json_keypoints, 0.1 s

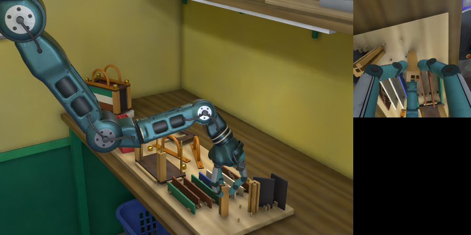R 563 -54 111, 0 0 -100, -88 48 0, 22, tips 0 -18 152, 18 10 152, -17 10 152. Base. Camera 102 -1093 813, 27 88 -39, 95 -30 -1
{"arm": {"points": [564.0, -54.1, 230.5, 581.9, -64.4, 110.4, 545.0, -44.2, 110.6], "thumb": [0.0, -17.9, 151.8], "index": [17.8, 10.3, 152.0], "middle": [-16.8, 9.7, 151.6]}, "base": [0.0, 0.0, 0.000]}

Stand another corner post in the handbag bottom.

{"arm": {"points": [564.3, -51.9, 253.2, 575.9, -58.7, 133.2, 551.7, -45.5, 133.3], "thumb": [0.0, -10.0, 148.1], "index": [7.5, 3.7, 146.8], "middle": [-7.2, 4.5, 146.7]}}
